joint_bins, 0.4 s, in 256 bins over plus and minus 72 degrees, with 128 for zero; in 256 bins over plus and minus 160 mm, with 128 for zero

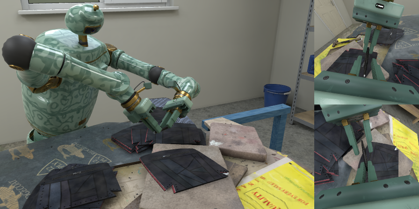R joints -20 134 38 119 -114 36 -5, 656 -200 133, 53 28 -80, 83 -34 43, 8. L joints 101 1 -68 53 -80 71 -116, 676 -154 133, -15 -89 -43, -82 36 -44, 28. Torso joints 34. Camera 985 -975 547, -36 86 -36, 92 38 -2

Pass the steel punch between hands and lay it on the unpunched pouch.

126 128 129 125 131 129 130 0 129 134 129 131 129 132 126 87 128
